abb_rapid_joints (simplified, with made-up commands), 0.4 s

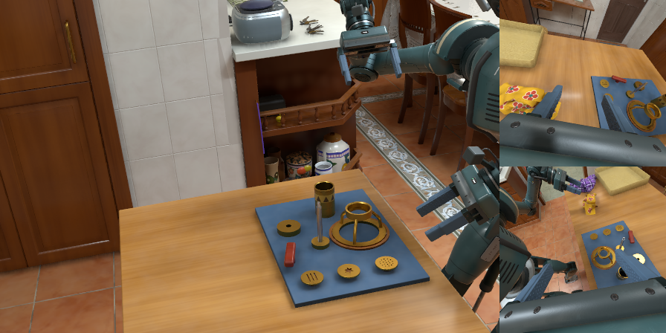R joints 63 51 -22 124 -64 89 -10, 343 -131 1179, 6 76 -65, 99 -10 -3, 110. L joints -6 50 30 141 -119 78 15, 415 329 1056, 81 -21 -55, -23 -97 3, 71. Torso joints 388. Base. Camera 882 1277 1705, -14 -88 -45, -98 20 -9
T_ROB_R: MoveAbsJ [63.4,51.3,-22.1,123.5,-63.8,89.3,-9.8], v10, fine, tool0;
T_ROB_R: g_MoveTo 110.0;
T_ROB_L: MoveAbsJ [-6.0,49.8,30.5,140.6,-118.8,78.1,14.9], v10, fine, tool0;
T_ROB_L: g_MoveTo 70.6;
Set_torso [387.8];
Set_base [0.0,0.0,0.0];

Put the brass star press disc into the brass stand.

T_ROB_L: MoveAbsJ [2.9,48.7,4.0,136.8,-132.0,71.1,16.9], v300, fine, tool0;
T_ROB_L: g_MoveTo 70.0;
